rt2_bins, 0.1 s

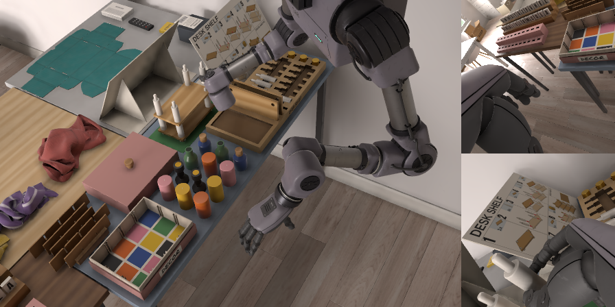R 245 -509 184, 48 -83 -30, -88 -45 -15, 8, tips 15 31 124, 22 63 125, 5 44 63, -12 43 56, -28 40 51. L 334 301 322, -6 7 -100, -99 13 7, 96, tips 15 12 123, 26 -105 124, 5 -106 125, -16 -106 122, -40 -102 103. Base. Camera 564 931 1377, -17 -65 -75, -93 35 -9

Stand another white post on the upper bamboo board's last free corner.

0 128 128 122 128 128 128 255 128 128 128 128 128 128 128 128 128 128 128 128 128 128 128 128 128 128 128 128 128 0 128 128 128 128 128 128 128 128 128 128 128 128 128 128 128 128 128 128
